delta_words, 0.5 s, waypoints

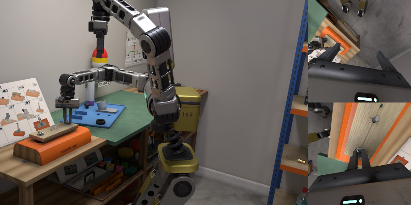R -393 580 1575, 1 100 -1, -99 0 -12, 12. L -192 182 1269, 0 100 0, 10 0 -100, 110. Base. Camera 696, 2 28 96, 100 -7 0

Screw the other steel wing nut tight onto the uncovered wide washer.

R away 1 cw 68 tipright 1 close 12 L left 1 away 1 B499500500
